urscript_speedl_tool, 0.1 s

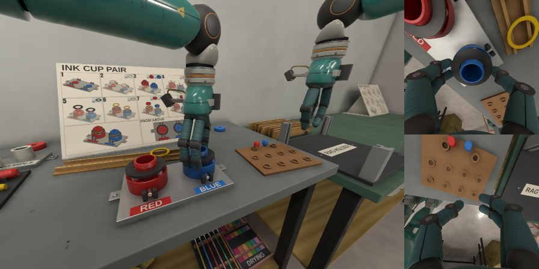R 283 91 348, 2 100 2, 79 -2 62, 27, tips 0 -23 146, 12 21 147, -12 21 147. L -7 147 279, -1 100 -2, 30 2 96, 69, tips 0 44 146, 12 -43 147, -12 -41 147. Base. Head -23 20. Camera 208, 0 34 94, 100 0 0

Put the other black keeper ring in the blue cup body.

speedl(in_tool([0.072, -0.075, 0.000, -0.06, -0.05, -0.26]), a=5) # right
rq_move(124) # right
set_thumb([0.000, -0.014, 0.001]) # right
set_index([0.000, 0.010, 0.001]) # right
set_middle([0.000, 0.014, 0.000]) # right
speedl(in_tool([0.000, 0.000, 0.000, 0.00, 0.00, 0.00]), a=5) # left
rq_move(107) # left
set_thumb([0.000, 0.014, 0.001]) # left
set_index([0.000, -0.016, 0.002]) # left
set_middle([0.000, -0.016, 0.003]) # left
set_base([0.000, 0.000, 0.00])
set_head([0.00, 0.00])
